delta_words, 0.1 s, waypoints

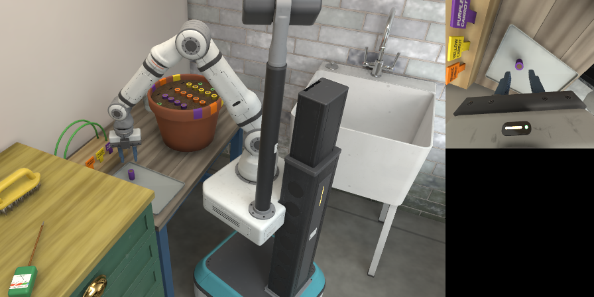R -348 937 1159, 0 100 0, 99 0 16, 38. Base. Camera 1046, 1 61 79, 100 -1 0

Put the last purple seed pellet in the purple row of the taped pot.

R down 19 near 1 cw 1 B500500501
